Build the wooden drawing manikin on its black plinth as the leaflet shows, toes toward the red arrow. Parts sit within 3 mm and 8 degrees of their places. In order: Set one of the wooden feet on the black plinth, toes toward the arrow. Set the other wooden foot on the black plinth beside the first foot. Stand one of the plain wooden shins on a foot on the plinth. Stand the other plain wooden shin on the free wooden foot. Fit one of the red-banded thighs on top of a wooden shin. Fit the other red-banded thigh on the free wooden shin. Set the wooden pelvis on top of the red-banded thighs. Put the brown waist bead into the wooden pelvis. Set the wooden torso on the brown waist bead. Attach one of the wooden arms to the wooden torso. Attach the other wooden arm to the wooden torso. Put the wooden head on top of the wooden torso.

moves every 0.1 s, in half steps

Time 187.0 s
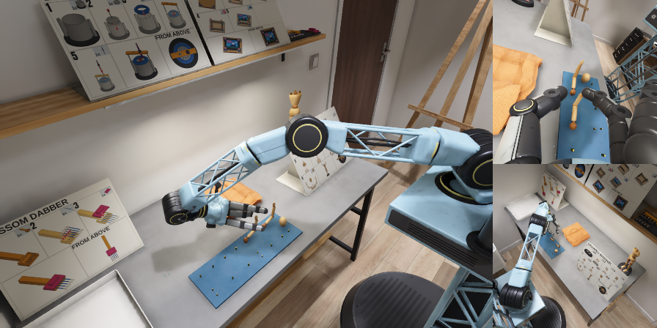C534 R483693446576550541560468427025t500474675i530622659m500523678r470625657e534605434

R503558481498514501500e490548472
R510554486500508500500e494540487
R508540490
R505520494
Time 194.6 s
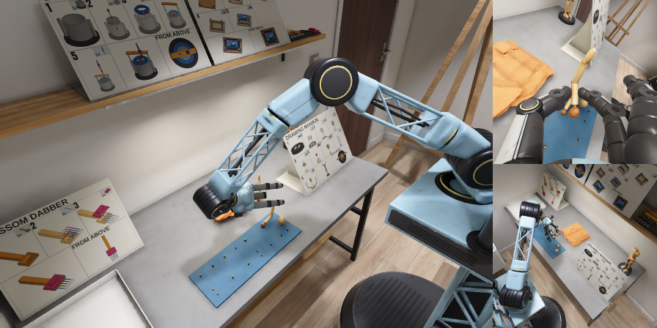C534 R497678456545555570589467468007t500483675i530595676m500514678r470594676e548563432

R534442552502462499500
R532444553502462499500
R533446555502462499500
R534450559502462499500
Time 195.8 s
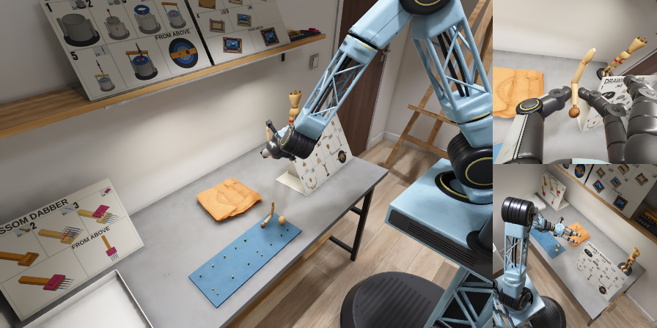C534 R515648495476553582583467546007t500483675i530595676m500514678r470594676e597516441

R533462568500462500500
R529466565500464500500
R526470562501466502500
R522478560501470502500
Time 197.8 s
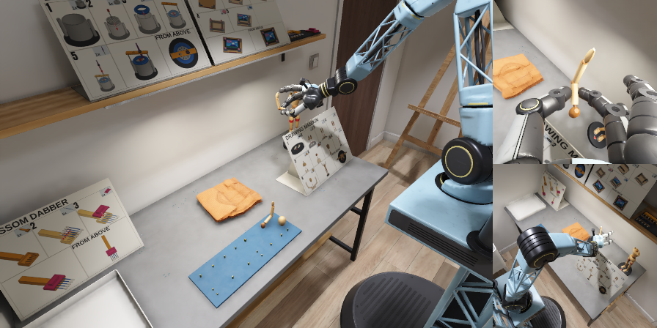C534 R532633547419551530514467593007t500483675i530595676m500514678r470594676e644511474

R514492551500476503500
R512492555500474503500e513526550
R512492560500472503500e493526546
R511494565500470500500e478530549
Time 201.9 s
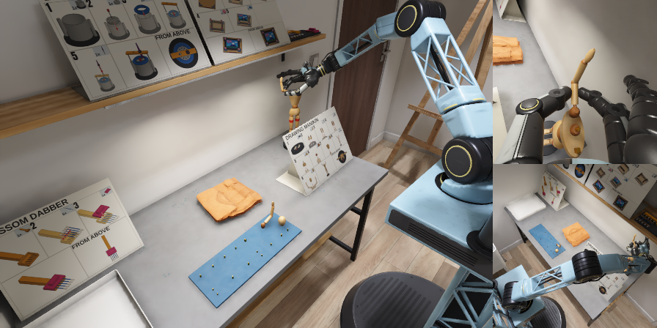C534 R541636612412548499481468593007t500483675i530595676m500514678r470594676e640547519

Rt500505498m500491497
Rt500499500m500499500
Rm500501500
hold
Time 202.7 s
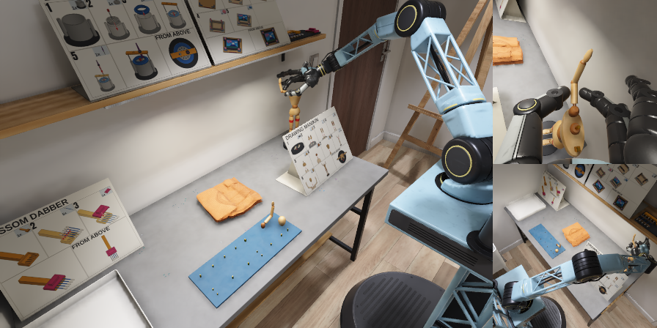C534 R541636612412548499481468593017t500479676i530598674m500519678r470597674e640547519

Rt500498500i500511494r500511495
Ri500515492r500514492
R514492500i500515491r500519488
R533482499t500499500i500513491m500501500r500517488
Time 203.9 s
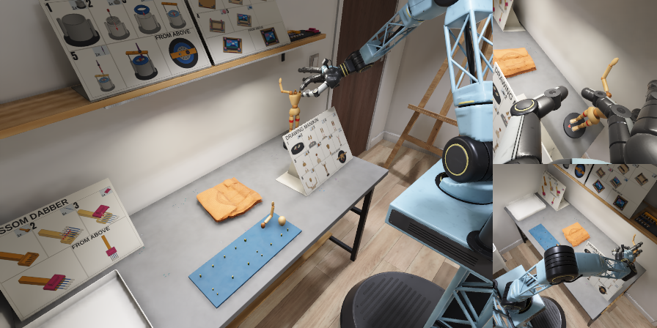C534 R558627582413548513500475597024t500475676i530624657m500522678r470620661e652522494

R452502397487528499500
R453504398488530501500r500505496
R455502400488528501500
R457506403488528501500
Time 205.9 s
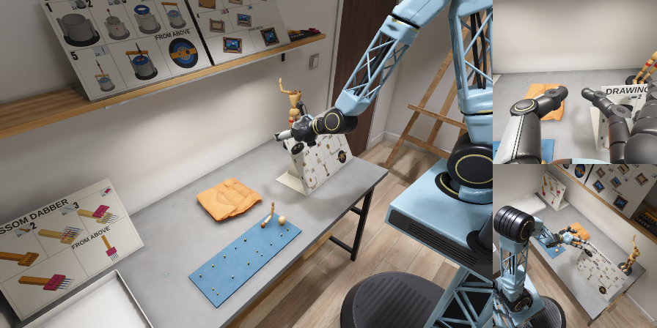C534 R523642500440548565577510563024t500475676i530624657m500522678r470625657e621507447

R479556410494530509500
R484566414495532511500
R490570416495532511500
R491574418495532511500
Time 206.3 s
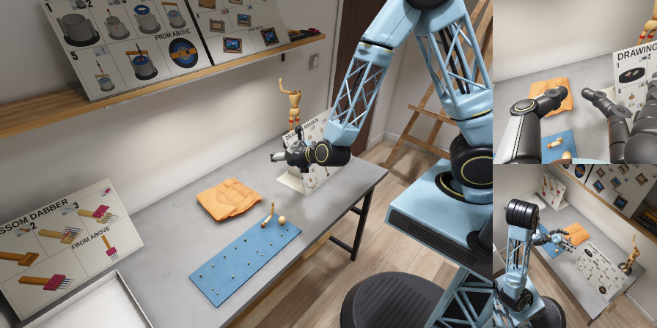C534 R521656482453547575588518544024t500475676i530624657m500522678r470625657e599516447

R493576420497528510500
R491576418499520508500
R493574420499512506500
R495574420
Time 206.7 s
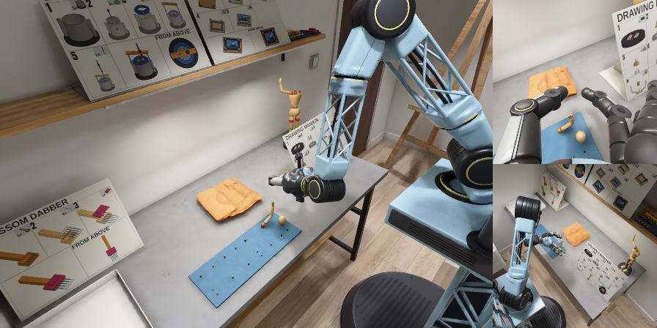C534 R520672465461546580592523532024t500475676i530624657m500522678r470625657e576531444

R495574423
R493578431
R491576448
R490574475
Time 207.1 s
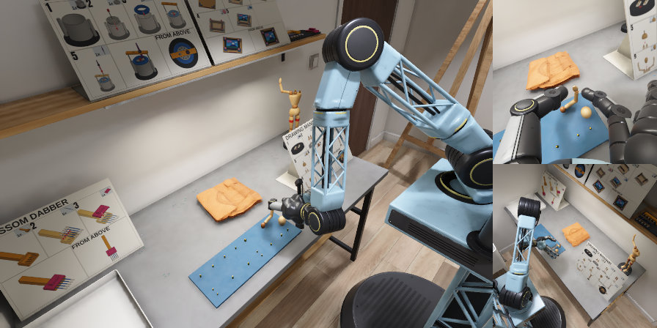C534 R518688452461545580592523532024t500475676i530624657m500522678r470625657e559547437

R490564497
R491552509
R494536509
hold
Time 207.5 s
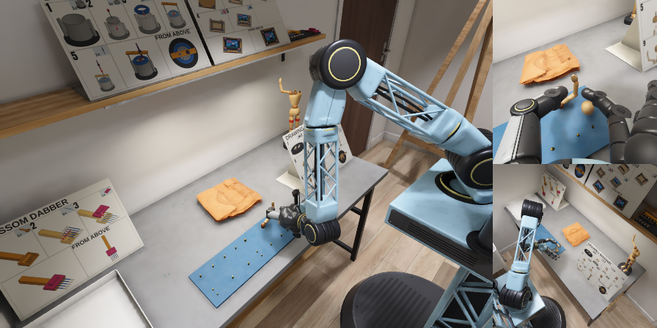C534 R517698453461545580592523532024t500475676i530624657m500522678r470625657e552558437

R501504502
hold
hold
R494510512
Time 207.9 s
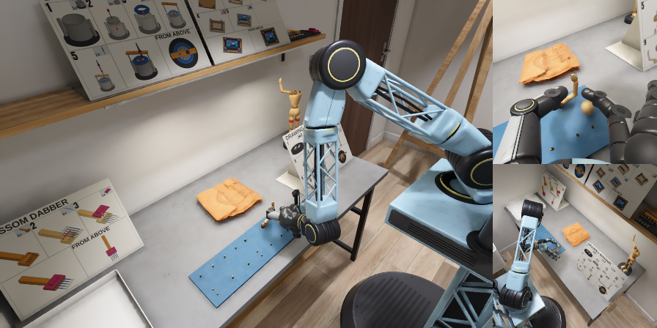C534 R516698453460546580592523532024t500475676i530624657m500522678r470625657e552558437

R489522522
R483532531
R483532531500498500500
R487528526
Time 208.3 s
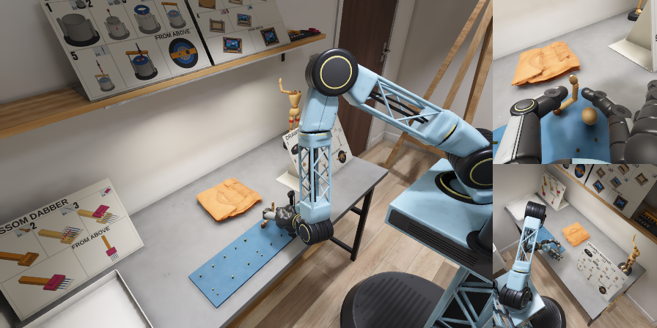C534 R513705460460545580592523533024t500475676i530624657m500522678r470625657e549563441

R489522520
R494512512
hold
hold
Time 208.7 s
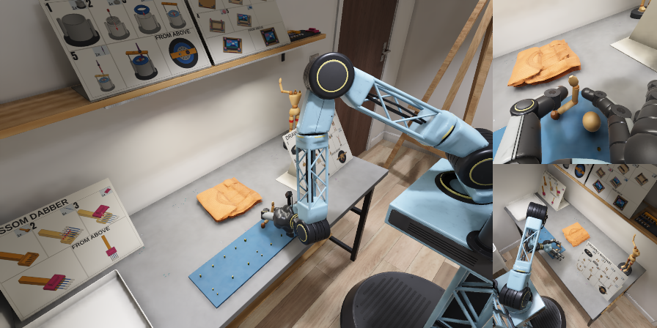C534 R512707462460545580592523533024t500475676i530624657m500522678r470625657e548566442

R502500499
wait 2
Rt500503500m500497500
Rt500504500m500495500
Rt500504500
Rt500504500m500495500
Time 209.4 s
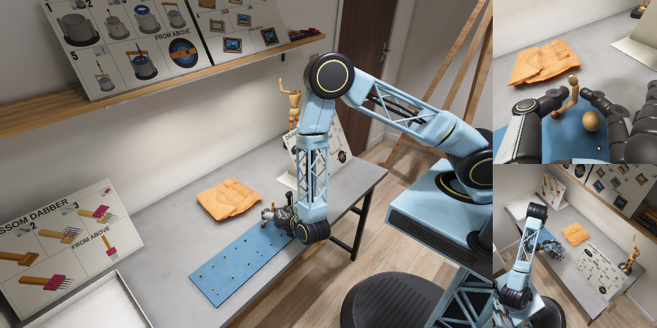C534 R512707462460546580592523533017t500478676i530624657m500518678r470625657e548566442

Rt500504500m500495500
Rt500504500m500495500
Rt500504500m500495500
Rt500499500m500499500
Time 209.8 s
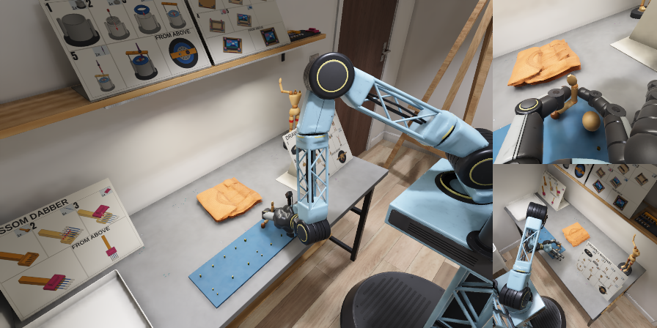C534 R512707462460546580592523533009t500482676i530624657m500514679r470625657e548566442

Rt500504498i500498502m500492496r500498502
Rt500509496i500493506m500485493r500494505
Rt500513495i500493506m500480491r500493506
Ri500492506m500482492r500493506
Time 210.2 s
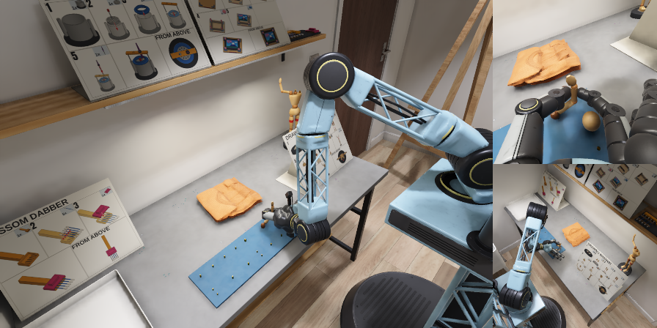C534 R512707462460546580592523533006t500483675i530619661m500512677r470620661e548566442

Ri500492506m500482492r500492506
Ri500492506r500492506
Ri500492505r500492506
Ri500492505r500492505
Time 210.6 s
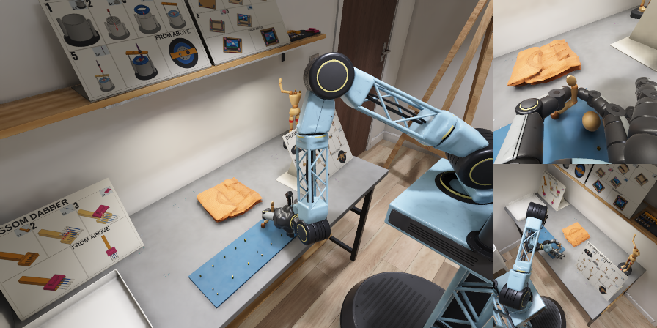C534 R512707462460546580592523533006t500483675i530610668m500512677r470612668e548566442

Ri500492505
R500496500i500492505r500497502
R500492500i500492504r500495502
R500488500
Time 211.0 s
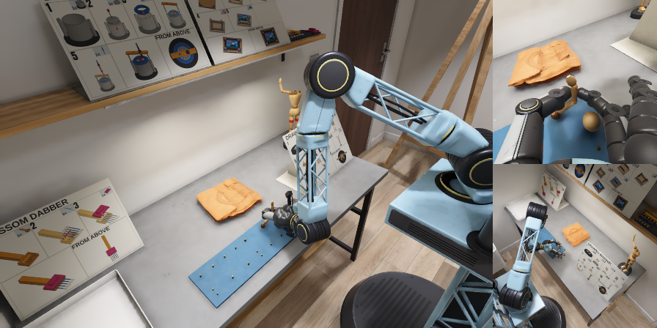C534 R512706462460546580592523533006t500483675i530600674m500512677r470605672e548565442

R500488500
R500488500i500497501r500495503
R500488500i500497501r500494503
R500490500
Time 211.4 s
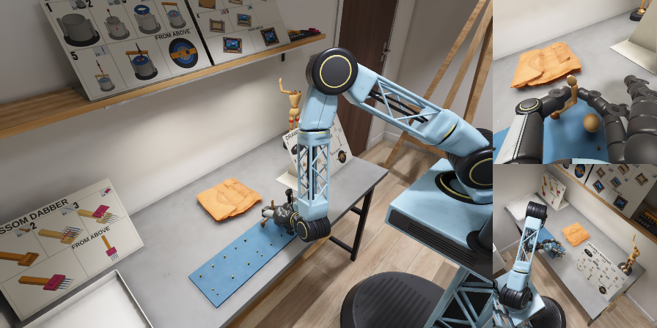C534 R512704462460546580592523533006t500483675i530595676m500512677r470598675e550563442

hold
hold
hold
R505478507
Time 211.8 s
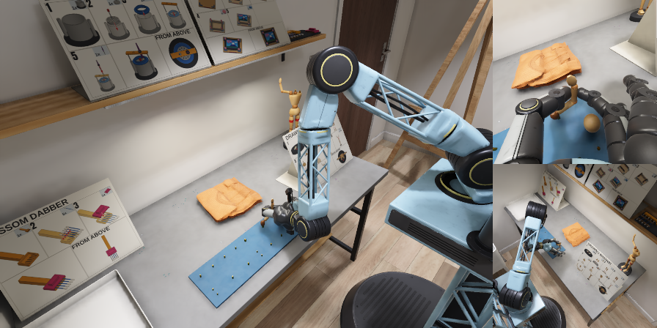C534 R512703462460546580592523533006t500483675i530594676m500512677r470595676e550562442

R510454515500502500500
R522434531500504500500
R533426548500506500500
R541420559500506500500
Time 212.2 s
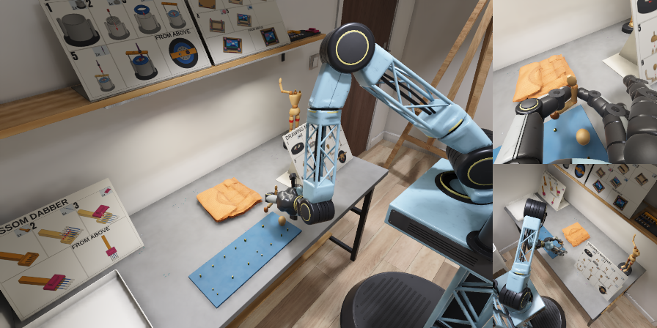C534 R517689469462546581592523530006t500483675i530594676m500512677r470595676e559550445

R546418563500506500500
R545418564500508500500
R543420565502508499500
R544422567502508499500
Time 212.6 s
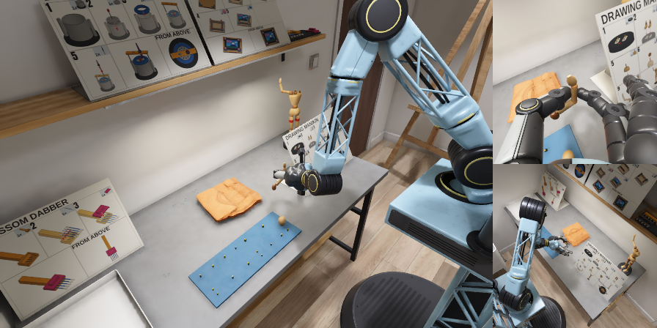C534 R526672483466546582594523526006t500483675i530594676m500512677r470595676e576533449

R544422567500508500500
R544424569500508500500
R544426574500508500500
R544430577502508499500
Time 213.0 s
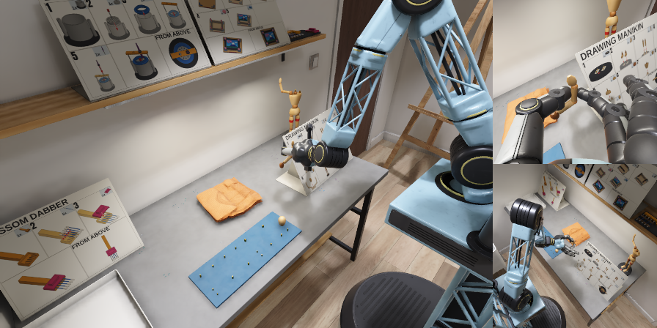C534 R536656498471546584595523521006t500483675i530594676m500512677r470595676e596519450

R543432579502506499500
R542438581500506500500
R542440585500508500500
R541442586500508500500
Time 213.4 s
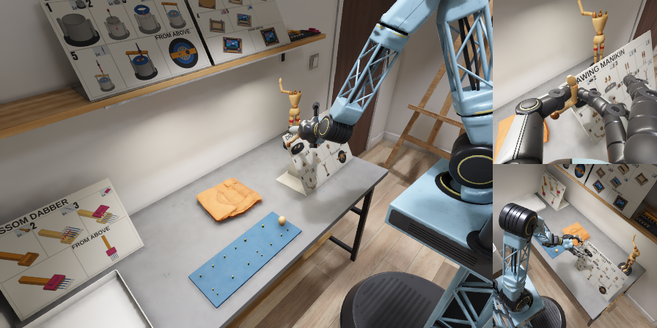C534 R545643516475546585596522516006t500483675i530594676m500512677r470595676e613510448

R540444589500508500500
R541448591500506500500
R540450592502506499500
R537452594502506499500
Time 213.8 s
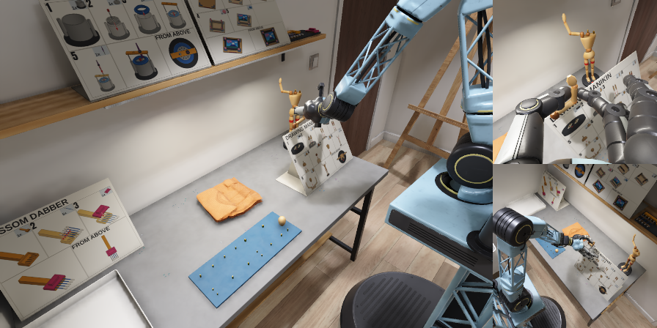C534 R553632535479546587597522512006t500483675i530594676m500512677r470595676e625506446

R535456595501508502500
R536462600501508502500
R534466601500506500500
R531470603500506500500
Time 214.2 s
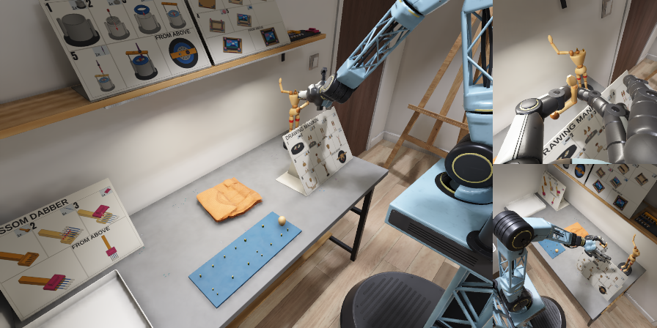C534 R560624556483546587597522507006t500483675i530594676m500512677r470595676e630505448

R527474605500506500500
R523480606502506499500
R523486606502508499500
R521490607501508502500
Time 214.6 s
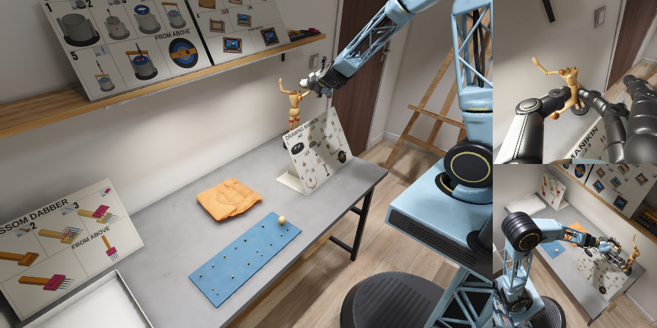C534 R565620579488545588598522502006t500483675i530594676m500512677r470595676e629507456

R520494608501506502500
R518496609500506500500
R516498611500506500500
R514500607502506499500
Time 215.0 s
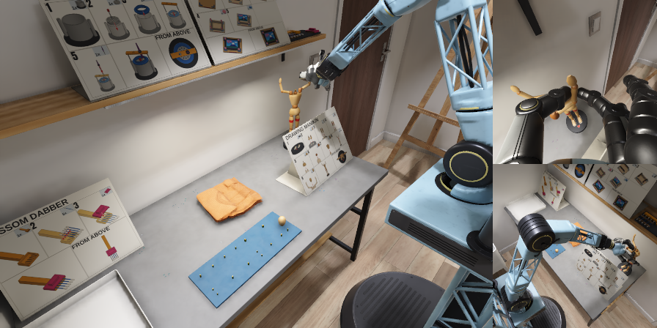C534 R569619602492546589598522497006t500483675i530594676m500512677r470595676e625512468

R516502603502506499500
R514504590501506502500
R511508575501504502500
R507518549
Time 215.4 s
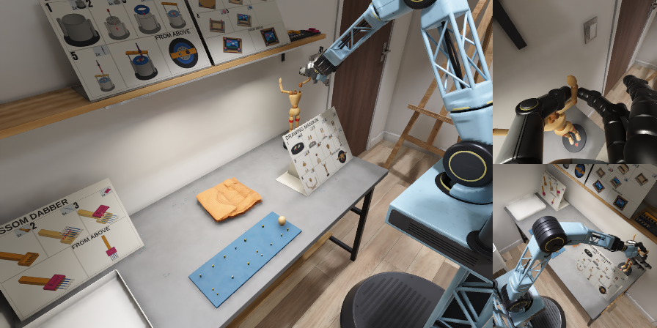C534 R572621621496545589597522494006t500483675i530594676m500512677r470595676e622519479

R502526523
R499520506
hold
hold
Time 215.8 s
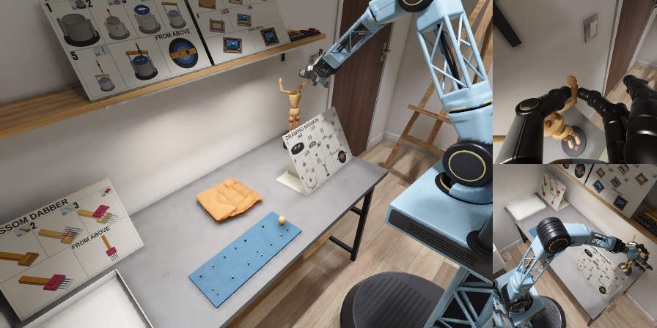C534 R572624622495545589597522494006t500483675i530594676m500512677r470595676e621521482

hold
hold
R499500498500502500500
R500502497499504498500
R500506497498504497500
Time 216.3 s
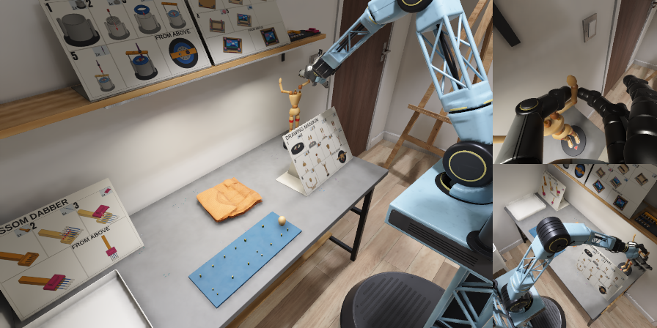C534 R572624622497545589597521492006t500483675i530594676m500512677r470595676e620521482

R499508498
R500510500
R500512500
R500512500
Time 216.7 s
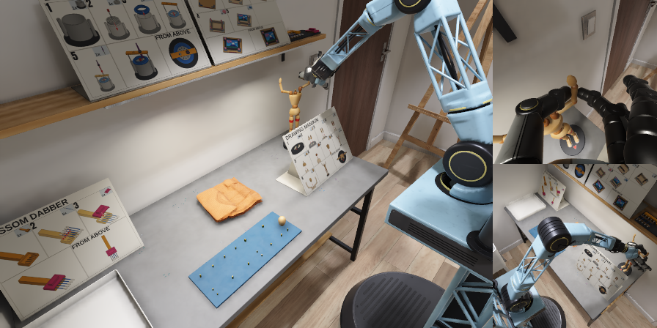C534 R572626622498546589597521492006t500483675i530594676m500512677r470595676e619522483

hold
R500502500
hold
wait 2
R500502500
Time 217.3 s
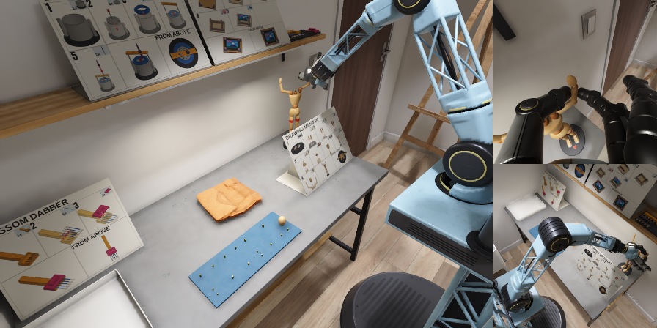C534 R572627622498546589598521492006t500483675i530594676m500512677r470595676e619522483

R500506500
R500510500
R502508499
hold
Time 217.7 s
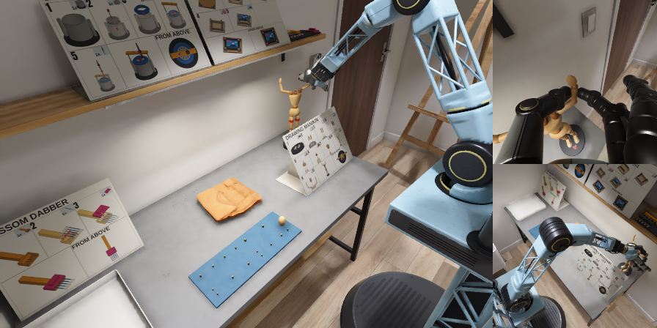C534 R572629622498546589597521492006t500483675i530594676m500512677r470595676e619523484

hold
hold
Rt500512495m500483493
R500500500
R500502500
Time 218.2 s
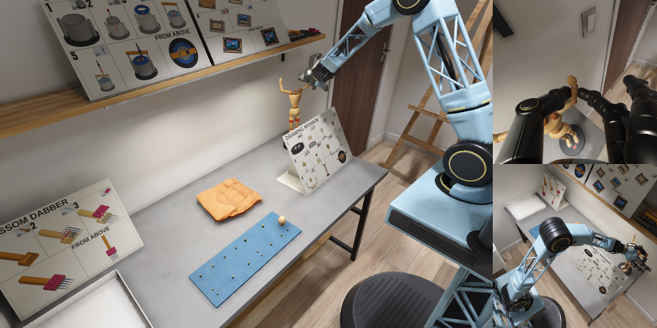C534 R573629622498546589598521492006t500483675i530594676m500512677r470595676e619523484

hold
R500502500
hold
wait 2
Rt500506498m500491497
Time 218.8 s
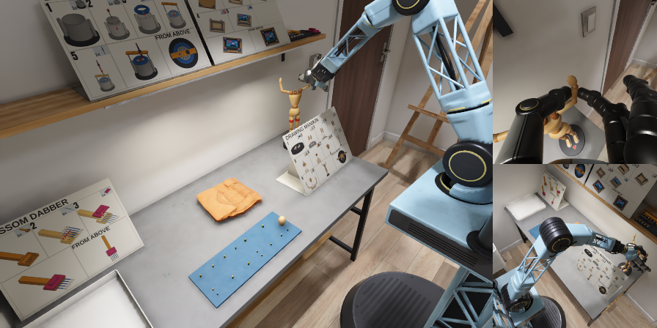C534 R572629622498546589598521492006t500483675i530594676m500513677r470595676e619523484

Rt500499500m500499500
Rm500501500
Rt500499500
Rm500500499
